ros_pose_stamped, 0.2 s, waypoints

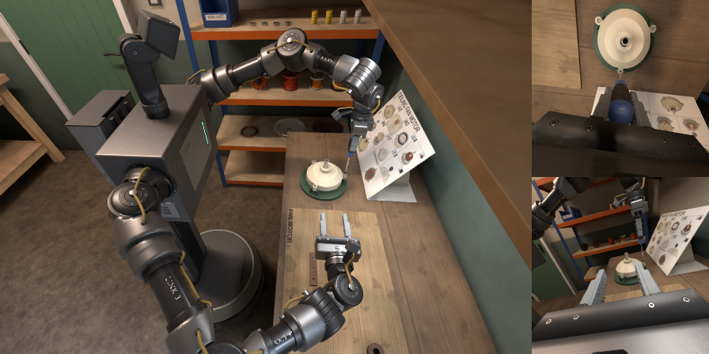R 550 -149 1011, 0 100 -1, 100 0 0, 50. L 647 175 1020, 0 0 -100, 11 99 0, 29. Base. Camera 421 -573 1628, -10 68 -73, 99 10 -4
right_pose: {position: {x: 0.5504, y: -0.1490, z: 1.0106}, orientation: {x: -0.501, y: -0.502, z: -0.498, w: 0.499}}
right_gripper: {position: 0.0503}
left_pose: {position: {x: 0.6467, y: 0.1752, z: 1.0196}, orientation: {x: 0.056, y: 0.998, z: 0.001, w: 0.001}}
left_gripper: {position: 0.0288}
base: {forward: 0.0000, left: 0.0000, turn_left: 0.000}

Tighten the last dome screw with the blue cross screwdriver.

right_pose: {position: {x: 0.5507, y: -0.1489, z: 1.0104}, orientation: {x: -0.501, y: -0.502, z: -0.498, w: 0.499}}
left_pose: {position: {x: 0.6468, y: 0.1753, z: 1.0184}, orientation: {x: 0.057, y: 0.998, z: 0.000, w: 0.000}}
left_gripper: {position: 0.0000}
